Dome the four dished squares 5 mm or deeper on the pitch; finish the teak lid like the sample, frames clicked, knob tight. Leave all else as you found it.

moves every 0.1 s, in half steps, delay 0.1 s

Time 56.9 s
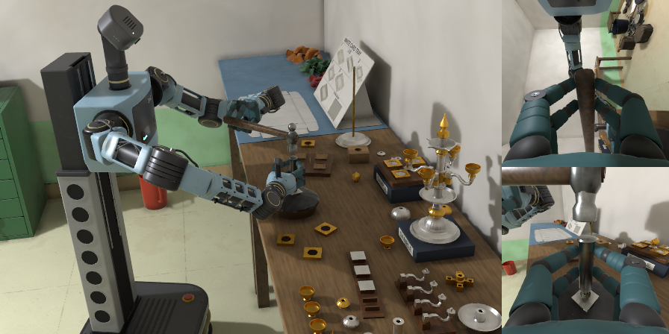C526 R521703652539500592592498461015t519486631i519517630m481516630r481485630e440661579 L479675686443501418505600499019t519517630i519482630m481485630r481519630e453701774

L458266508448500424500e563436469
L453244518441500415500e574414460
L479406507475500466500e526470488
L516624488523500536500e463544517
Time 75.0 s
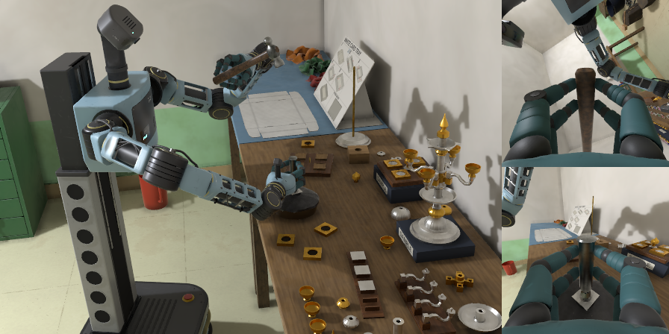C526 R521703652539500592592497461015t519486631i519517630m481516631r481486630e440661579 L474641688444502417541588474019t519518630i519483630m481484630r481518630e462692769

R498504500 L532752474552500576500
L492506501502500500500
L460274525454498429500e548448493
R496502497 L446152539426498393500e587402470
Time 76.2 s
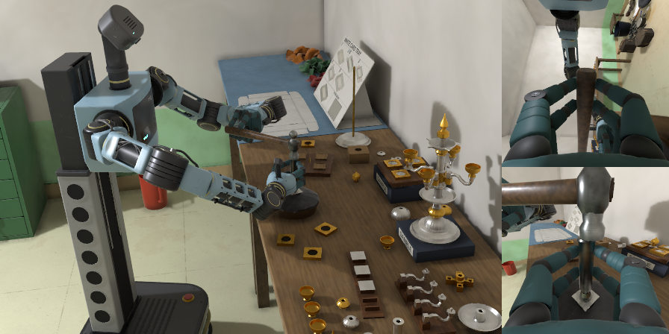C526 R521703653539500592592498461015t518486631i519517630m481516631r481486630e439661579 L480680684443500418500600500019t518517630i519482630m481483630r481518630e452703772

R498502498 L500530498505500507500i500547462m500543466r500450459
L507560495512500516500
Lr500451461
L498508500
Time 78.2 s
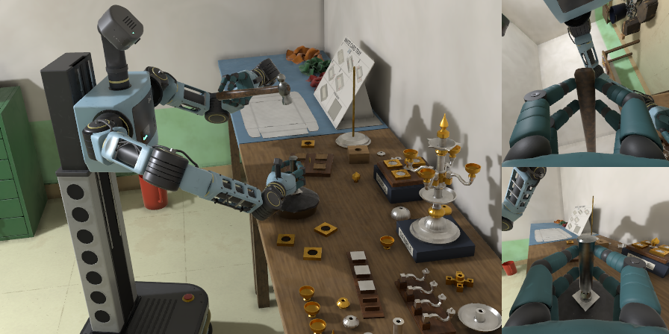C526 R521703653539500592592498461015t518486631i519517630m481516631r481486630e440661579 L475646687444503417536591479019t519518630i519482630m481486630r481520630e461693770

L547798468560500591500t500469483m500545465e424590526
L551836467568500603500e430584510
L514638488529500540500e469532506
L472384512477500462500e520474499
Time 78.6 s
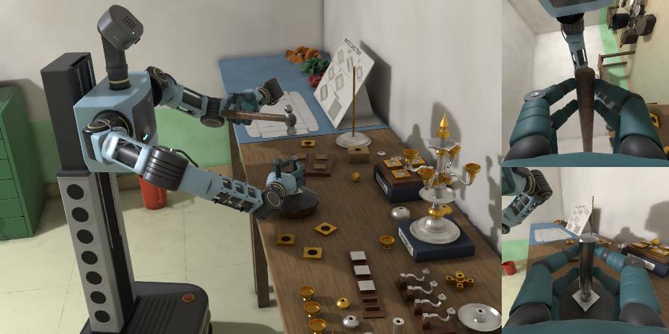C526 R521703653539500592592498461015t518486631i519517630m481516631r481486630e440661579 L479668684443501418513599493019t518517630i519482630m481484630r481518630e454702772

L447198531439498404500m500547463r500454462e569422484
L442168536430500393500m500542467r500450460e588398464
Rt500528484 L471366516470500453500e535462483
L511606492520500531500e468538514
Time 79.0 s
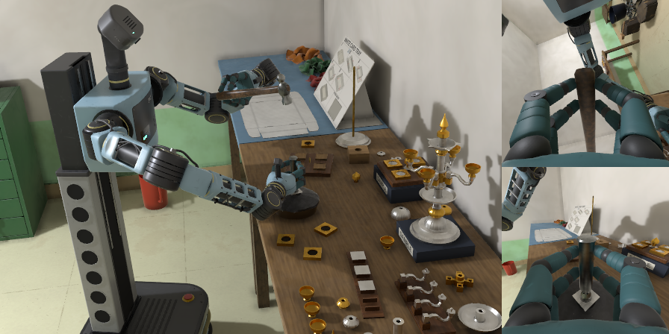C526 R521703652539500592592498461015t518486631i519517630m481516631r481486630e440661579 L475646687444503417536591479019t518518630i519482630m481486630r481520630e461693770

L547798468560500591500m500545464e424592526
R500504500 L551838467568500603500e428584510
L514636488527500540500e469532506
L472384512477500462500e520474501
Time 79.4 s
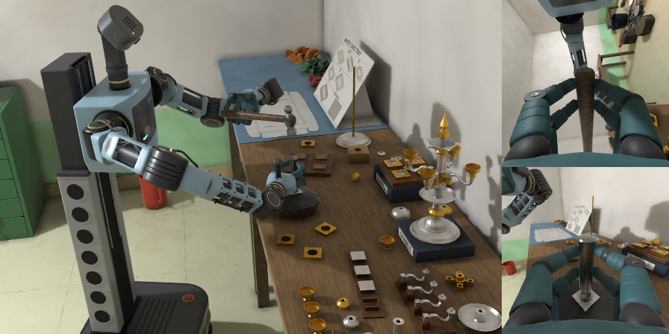C526 R521703653539500592592498461015t518486631i519517630m481516631r481486630e440661579 L479668684444502417513599493019t518517630i519482630m481484630r481518630e454702772

L447198531439500404500e569422486
R496502497 L442170536430500395500m500542467e588400464
L471366516468500455500e535462483
L511606492520500531500m500542466r500450458e466540513
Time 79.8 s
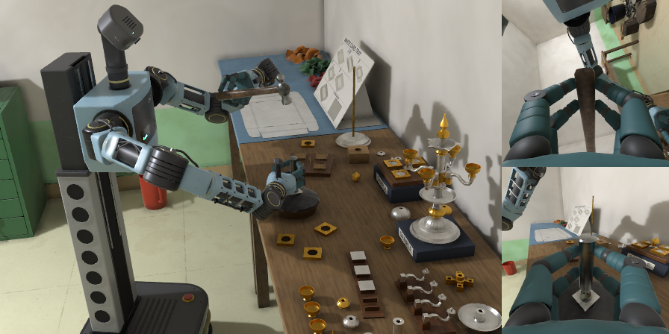C526 R521703652539500592592498461015t518486631i519517630m481516631r481486630e440661579 L475646687444504417536591479019t518517630i519482630m481486630r481520630e461693770

L547798468560500591500t501469483m500545464r500453460e424590526
R498504500 L551836467568500603500e428584510
L514636488529500540500e469532506
L474382514477500462500e520474499
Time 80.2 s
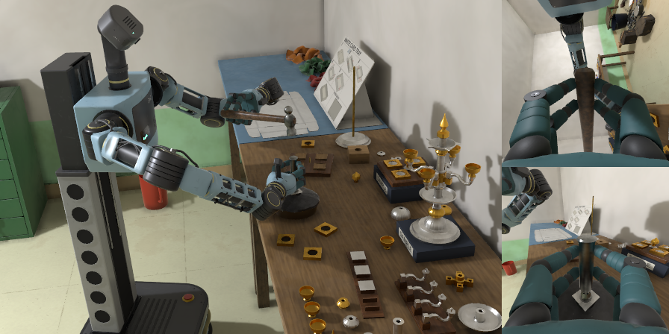C526 R522703653539500592592498461015t518486631i519517630m481516631r481486630e440661579 L480675684443502418505600499019t519517630i519482630m481485630r481519630e454702772

L449200531439500404500m500547463r500455462e569422486
R496502497 L442170536430500395500t500471484m500542467r500450460e588400464
L469368516468500455500e534464485
L510604489520500531500e466540513
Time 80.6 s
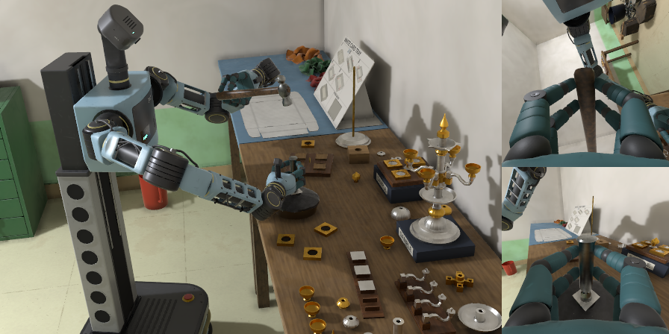C526 R521703652539500592592498461015t518486631i519517630m481516631r481486630e440661579 L475646687444504417536591480019t519517630i519482630m481486630r481520630e461693770

R498502500 L547798468560500591500t499469484m500544464e424590526
L551836467568500603500e428582510
R498504500 L516638488529500540500e469532506
L474382512477500462500e520474499
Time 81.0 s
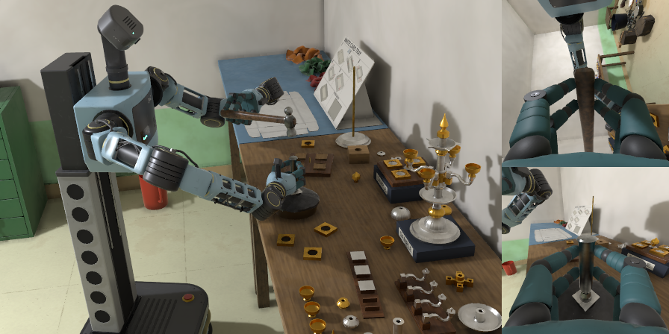C526 R521703653539500592592498461015t518486631i519517630m481516631r481486630e440661579 L480675684443502418505600499019t518517630i519482630m481485630r481519630e454702772

R496502497 L449200531439500404500t501469483m500547463r500455462e569422486
R496502497 L442170536430500395500m500542467r500450460e586400466
L469366516468500455500r500450459e533464484
L510604489518500531500e466540513
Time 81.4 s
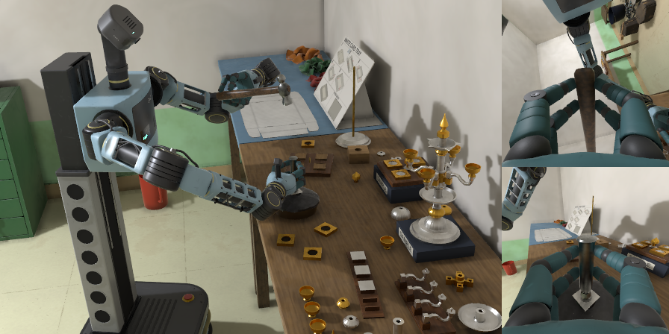C526 R521703652539500592592498461015t518486631i519517630m481516631r481486630e440661579 L475646687444504417536591480019t519517630i519482630m481486630r481520630e461693770

L547798468560500591500m500545465r500452460e424592526
R500504500 L551838467568500603500e430584510
L516638488529500540500e469532506
L474382514477500462500e520474501
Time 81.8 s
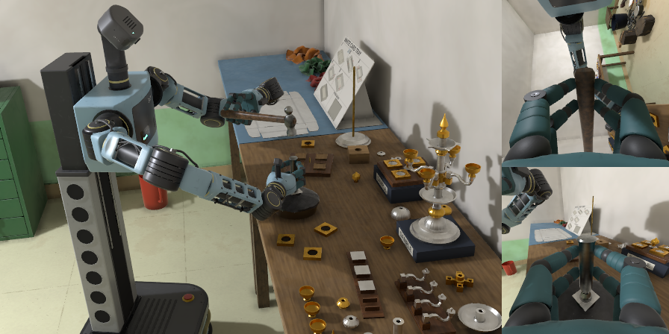C526 R522703653539500592592498461015t518486631i519517630m481516631r481486630e440661579 L480675683443502418505600499019t518517630i519482630m481485630r481519630e454702772

L449198531439500404500t501468483m500547463r500455462e569422486
R496502497 L442170536430500393500t500470484m500542466r500450459e586402464
L469366516468502455500e533464484
L510606489520500531500e466540513
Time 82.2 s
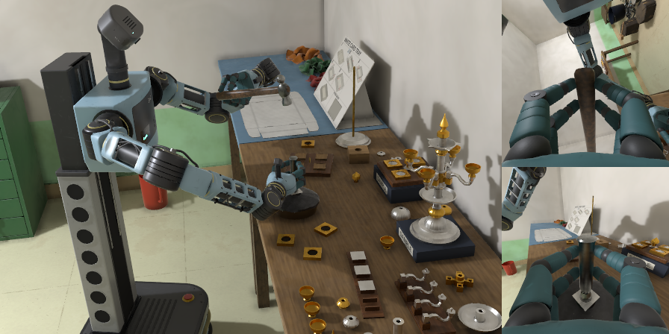C526 R521703652539500592592498461015t518486631i519517630m481516631r481486630e440661579 L475646687444504417536591480019t519517630i519482630m481486630r481520631e461693770

R498504500 L547798468560498591500t500469483m500545464e421592527
L551836467568498603500e428584510
L516636488527500540500e469532506
L476414511484502471500m500543466e514482502
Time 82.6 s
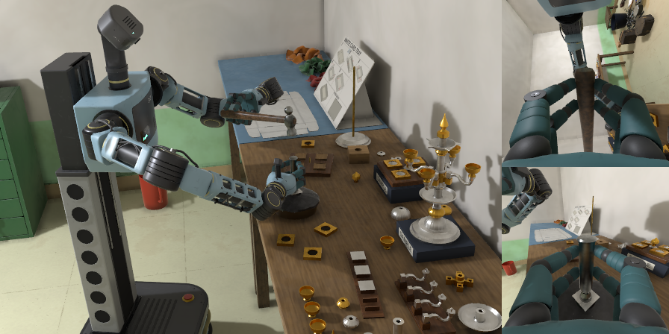C526 R522703653539500592592498461015t518486631i519517630m481516631r481486630e440661579 L480675683444502417505600499019t518517630i519482630m481485630r481519630e453702772

R496502499 L474382512479500463500m500547463r500455462e519474507
L490478503497500492500t500470484m500543466r500451460e503494505
L505554497510500514500e490512501
Rt501528485r500543463 L508546497508500513500e492512499
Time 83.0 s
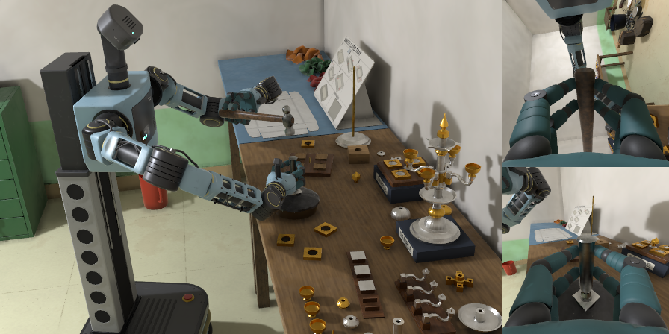C526 R521703652539500592592497461015t518486631i519517630m481516631r481486630e440661579 L477669684444504417512599496019t518517630i519482630m481484630r481519630e454700772

Le496504497
L498502500496500497500
hold
hold
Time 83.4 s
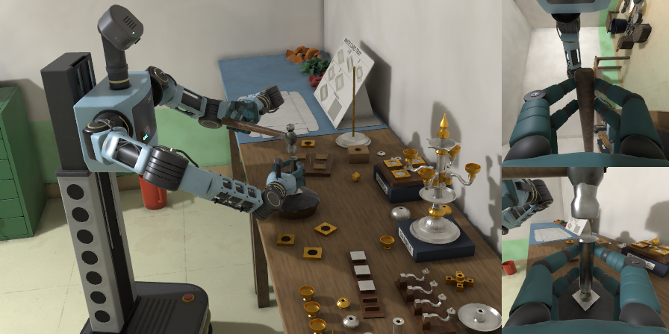C526 R521703652539500592592498461015t519486631i519517630m481516631r481486630e440661579 L479675684443503418505600500019t518517630i519482630m481484630r481519630e453702772

R496504497
L493460507490500486500
L485396518475500466500e523478497
L476310529456502439500e546454486
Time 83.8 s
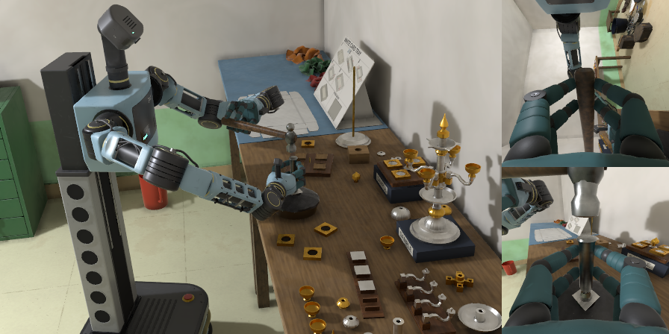C526 R521703652539500592592497461015t519486631i519517630m481516631r481486630e440661579 L478674684443502418506600499019t518517630i519482630m481485630r481519630e453702772

L463234535437502414500e574420466
L470310524452502439500
L496514497498500502500
R498502500 L532726472545500567500e438572526
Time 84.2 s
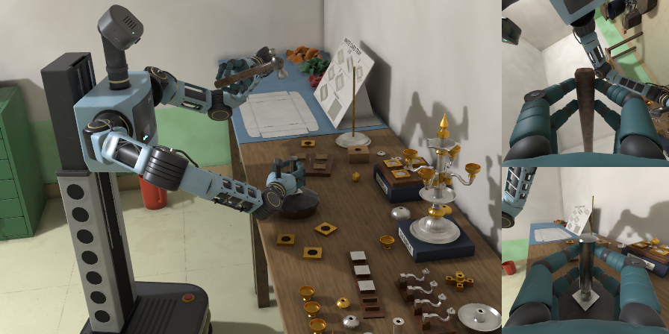C526 R521703652539500592592497461015t519486631i519517630m481516631r481486630e440661579 L474639689443502418542587473019t518518630i519482630m481484630r481518630e463691769

L554854459574498605500e423592519
R498504500 L534754475554500576500e448556511
L492508501502500502500e495502505
L460276527453500431500m500545464e545448494
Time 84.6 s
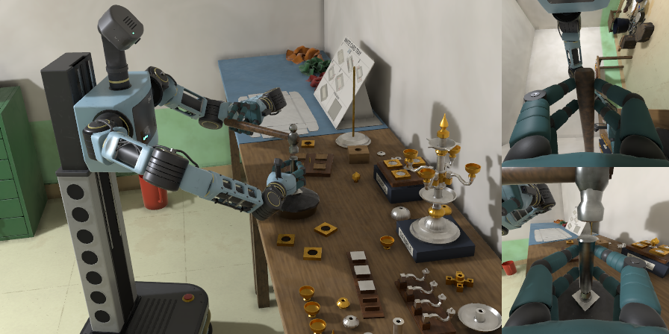C526 R522703652539500592592498461015t519487631i519517630m481516631r481486630e440661579 L481681684443500418499600501019t518518630i519483630m481483630r481518630e452703772

R496502497 L446154539426498393500e585404470
L455254530445500419500m500542467
L490488503495500493500
L528716476543500565500m500544465r500452460e440568522
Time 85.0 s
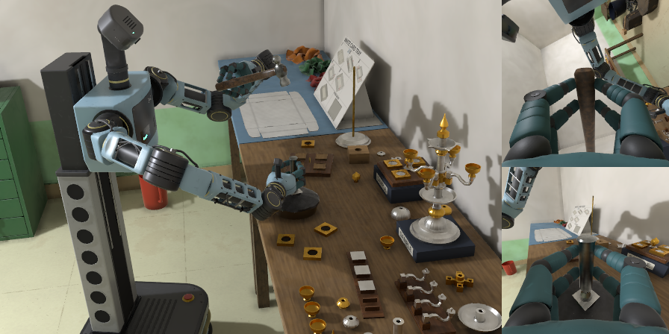C526 R521703652539500592592498461015t519486631i519517630m481516631r481486630e440661579 L475641689444502417541588474019t518517630i519482630m481484630r481519630e462692769

L554850461572500605500e423590517
R498504500 L532752474
L492506501502500500500
L460274527453498431500e545450494
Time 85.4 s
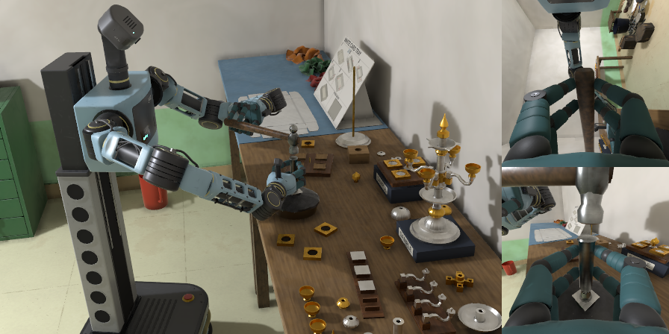C526 R522703652539500592592498461015t519487631i519517630m481516631r481486630e440661579 L481681684443500418499600501019t518518630i519483630m481483630r481518630e452703772

R496502499 L446152539424498392500e585404472
L455254530443500421500m500542467
L490488503495502493500
L528716476543500565500m500544465e442568522
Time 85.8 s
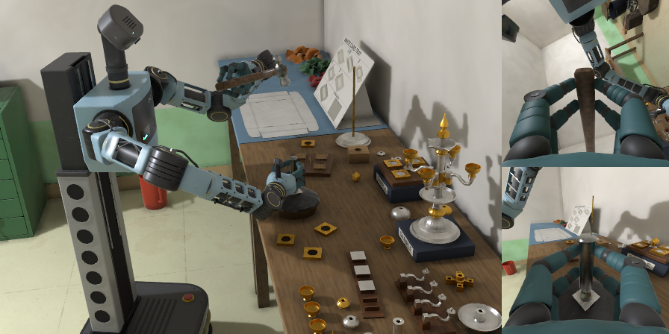C526 R521703652539500592592497461015t519486631i519517630m481516631r481486630e440661579 L475641689444501417540588474019t518517630i519482630m481484630r481518630e462692769

L554848461574500605500e423590517
L532752476552500574500e448556509
L492506503502502500500e497500504
L460274527453500431500e545448494
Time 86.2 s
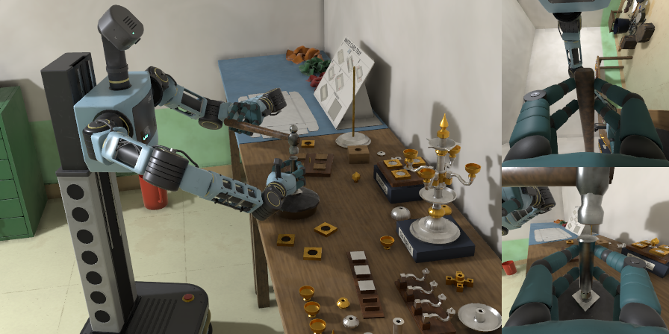C526 R522703652539500592592498461015t519487631i519517630m481516631r481486630e440661579 L481681684443500418499600501019t518518630i519483630m481483630r481518630e452703772

L446152539426498393500e587402470
L455254530443500421500m500542467
L490488503493500493500
R498504500 L528714476543500565500m500544465e440568522
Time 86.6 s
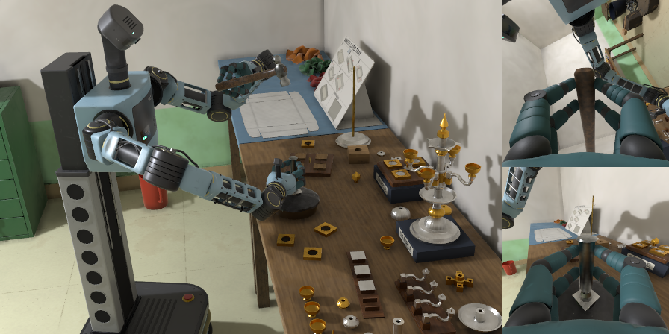C526 R521703652539500592592497461015t519486631i519517630m481516631r481486630e440661579 L475641689444501417540588474019t518517630i519482630m481484630r481519630e462692769

L554848461574500605500e425588518
R498504500 L532752476552502574500
L492508503502500500500
L460276525453498431500e545448494
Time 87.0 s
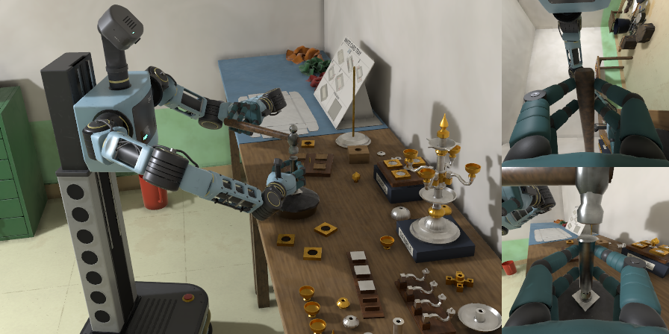C526 R522703652539500592592498461015t519487631i519517630m481516631r481486630e440661579 L481681684443500418499600501019t518518630i519483630m481483630r481518630e452703772

R496502497 L446152539426498393500e587402472
L455252530443500421500m500542467
L489488505493502493500
L528714476543500565500e440568522
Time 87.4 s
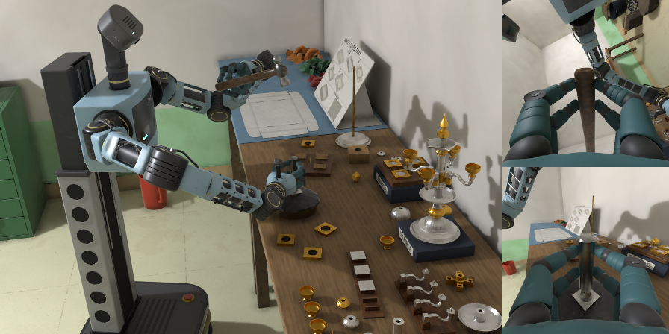C526 R521703652539500592592497461015t519486631i519517630m481516631r481486630e440661579 L475641689444501417540588474019t518517630i519482630m481484630r481519630e462692769

L554848461574500605500t501469483m500545465e423588517
R498504500 L532752474554500574500e450552509
L492508501502500500500e497500504
L460276525453498431500e545448494
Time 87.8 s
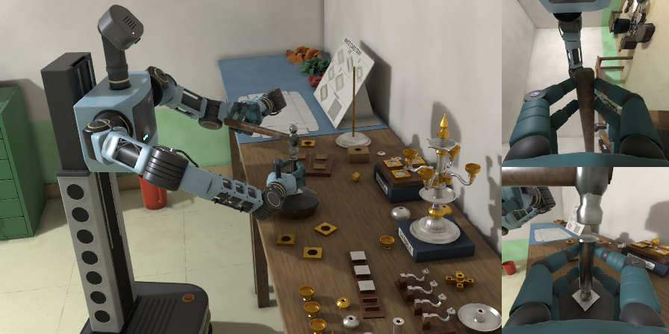C526 R522703652539500592592498461015t519487631i519517630m481516631r481486630e440661579 L481681684443500418498600501019t519518630i519483630m481483630r481518630e452703772

R496502499 L446152539424498392500e587404470
L457252530443500421500t499471484i500548461m499541467e567428469
L489488505495502493500e500500498
L527716478543502565500t500470483m500544465e440568522
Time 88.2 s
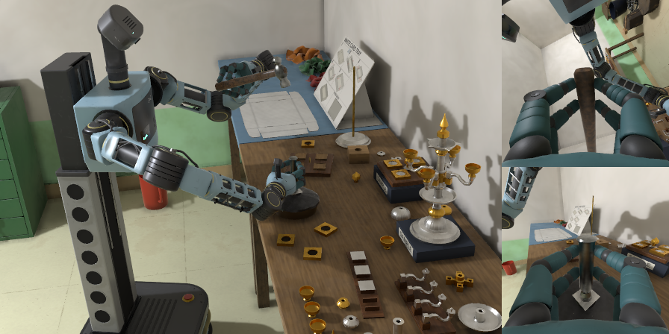C526 R521703652539500592592497461015t519486631i519517630m481516631r481486630e440661579 L475640688444501417540588474019t519517630i519482630m481484630r481519630e462692769

L552848461574500605500e423590515
L532752474552500574500e451556507
R496504497 L492506501502500500500e497502504
L473376516475500460500
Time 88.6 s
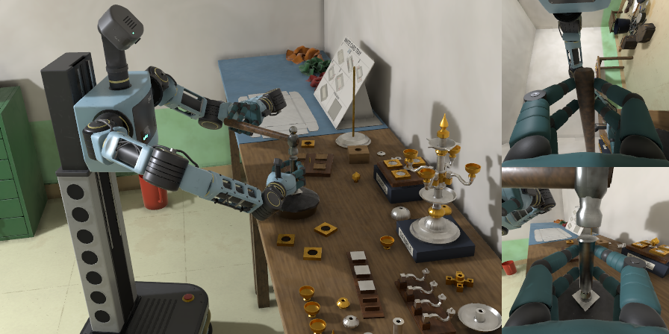C526 R522703652539500592592498461015t519487631i519517630m481516631r481486630e440661579 L481681684443500418498600501019t519518630i519483630m481483630r481518630e452703772

R496502497 L484428510489500478500
L500528498505500505500
R498502500 L507558493510500516500
R498502500
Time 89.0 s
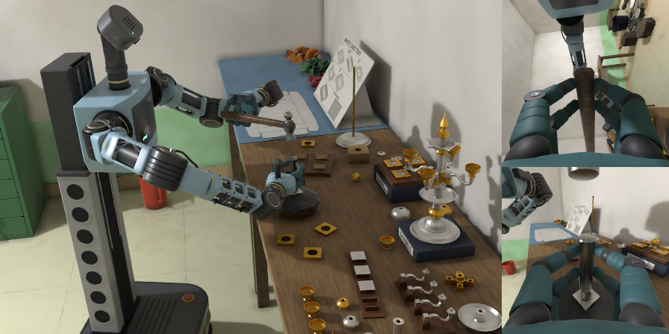C526 R521703652539500592592497461015t519486631i519517630m481516631r481486630e440661579 L479671685443501418509600496019t519517630i519482630m481485630r481520630e454701772

hold
Rt499528484i501457469m501457468r501543463 L498500500499500496500
L498498502
L498486502495500493500
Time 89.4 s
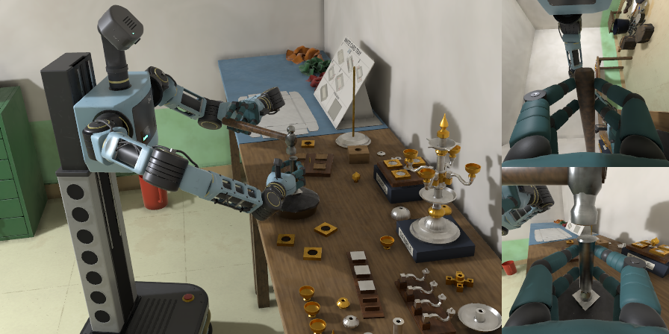C526 R521703652539500592592498461015t519486631i519517630m481516631r481486630e440661579 L479676685443501418504600498019t519517630i519482630m481485630r481520630e453702772

L489426505483500475500e516480498
L478350511469500451500e538460491
L463262519448500422500e564430475
L456242524441500415500e574416460
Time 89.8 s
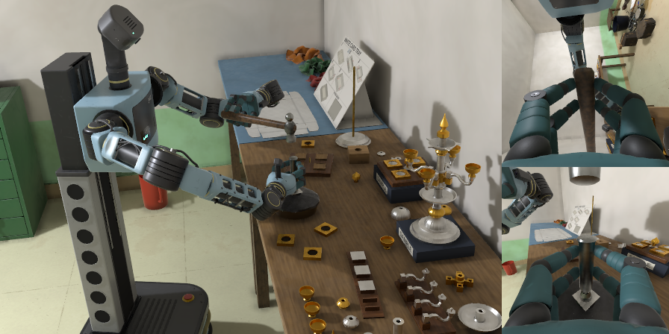C526 R521703652539500592592498461015t518486631i519517630m481516631r481486630e440661579 L478666685443502418514599492019t519517630i519482630m481485630r481520630e455700772

Ri501458469m501457468r501542464 L480404509474500468500e524474485
L516622488523500538500e464544515
L549804469562498592500e424592526
L551840467571500601500e430582510
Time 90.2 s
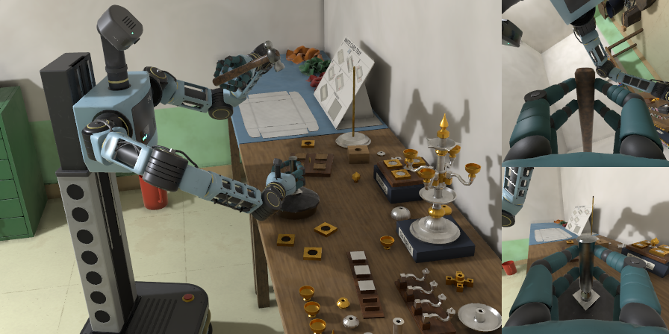C526 R521703652539500592592497461015t518486631i519517630m481516631r481486630e440661579 L475645687444502417537590478019t519517630i519482630m481484630r481519630e461693770

L514638488529500540500e471532506
L472384512477500462500e520474499
L447200531439498406500t500469484m500547463r500454462e567424483
L442170536430500395500t500471485m500542467r500450460e586400464
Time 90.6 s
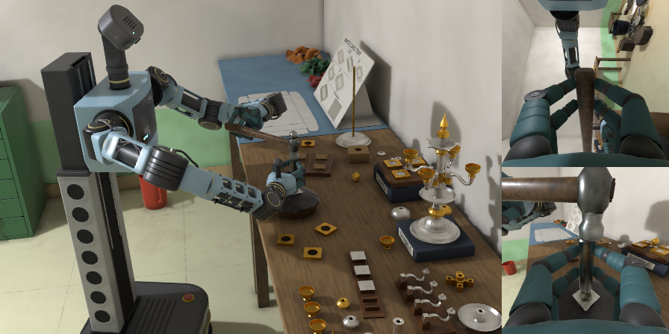C526 R521703652539500592592498461015t518486631i519517630m481516631r481486630e440661579 L480675684443501418505600498019t519517630i519482630m481486630r481520630e454702772

L471368516470500455500e535464483
L511606492520500531500e468538512
L547798468560498591500t500469484m500544465r500452460e424590526
L551836467568500603500e430582510
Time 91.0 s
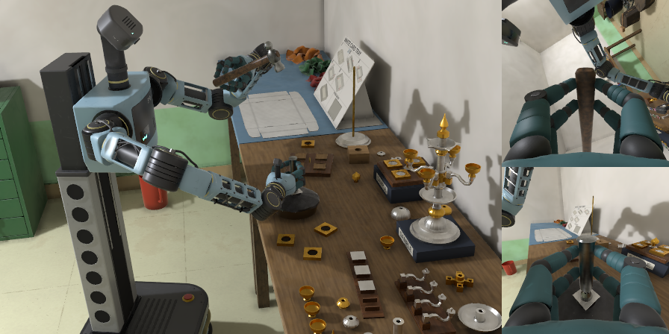C526 R521703652539500592592497461015t518486631i519517630m481516631r481486630e440661579 L475646687444503417537590479019t519518630i519482630m481484630r481519630e461693770

L514638488529500540500e471530506
L474382514477500462500e522474499
L449200531439500406500t500468483i500546462m500547463r500454462e567424483
L442168536428500395500t500470484i500548461m500541468r500450460e586400464
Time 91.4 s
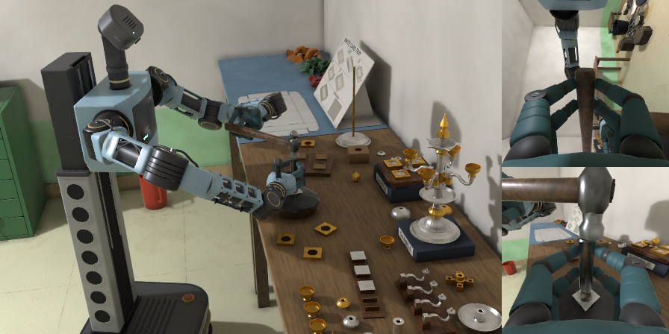C526 R522703652539500592592498461015t518486631i519517630m481516631r481486630e440661579 L480675684443502418505600498019t519517630i519482630m481486630r481521631e454702772

L469366516468502455500e535462483
L509606491520500531500r500450459e468538514
L547798470560498589500m500544465e426590526
L551838467569498601500e430582510
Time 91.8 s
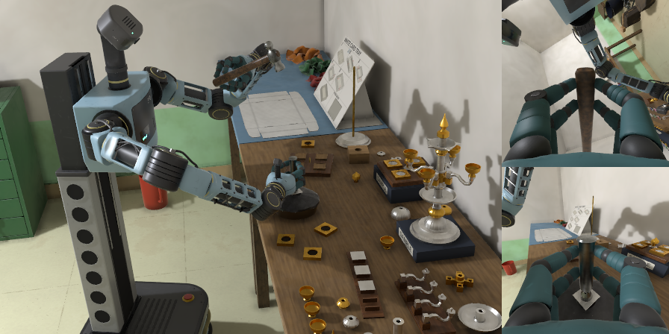C526 R521703652539500592592497461015t518486631i519517630m481517631r481486630e440661579 L475645687444503417537590479019t519517630i519482630m481484630r481519630e461693770

L514638488529500540500e471530506
L474382512477502462500e522474499
L449200531439500406500t500468483i500546462m500546464r500454462e569422484
L442168536428500395500t499470484i500547461m500541468r500450460e586400462
